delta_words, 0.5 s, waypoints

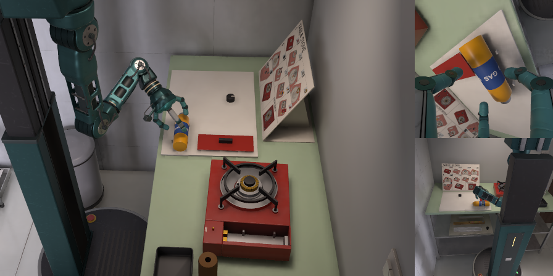R -99 1289 1394, 46 89 -2, -41 23 88, 83, tips 0 -50 153, 43 25 153, -43 25 152. Base. Camera 1370, 0 70 71, 100 -1 0

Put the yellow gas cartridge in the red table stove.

R right 7 down 16 tipaway 0 open 2t500500500i501500500m499500500 B500500500
